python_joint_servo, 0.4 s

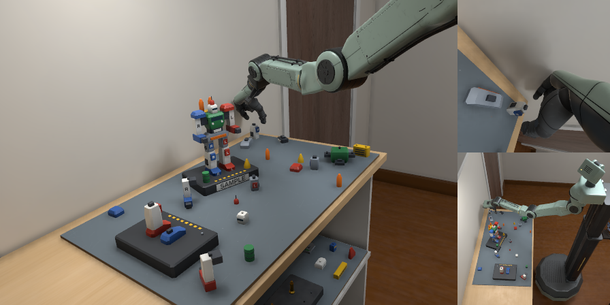R joints 23 49 43 -15 -47 -19, 820 -365 88, -2 -47 -88, 99 -12 4, 41, tips 19 15 148, 20 97 150, 8 52 89, -13 48 80. Torso joints 664. Base. Camera 34 723 476, 60 -71 -36, -78 -62 -8
arm.servo_j([0.395, 0.854, 0.753, -0.262, -0.824, -0.332])
arm.gripper.move(0.041)
arm.move_thumb(0.019, 0.015, 0.148)
arm.move_index(0.020, 0.097, 0.150)
arm.move_middle(0.008, 0.052, 0.089)
arm.move_ring(-0.013, 0.048, 0.080)
torso.move(0.664)
base.move(0.000, 0.000, 0.000)

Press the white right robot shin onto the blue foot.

arm.servo_j([0.394, 0.883, 0.604, -0.297, -0.709, -0.283])
arm.gripper.move(0.030)
arm.move_thumb(0.019, 0.022, 0.148)
arm.move_index(0.020, 0.088, 0.150)
arm.move_middle(0.008, 0.053, 0.089)
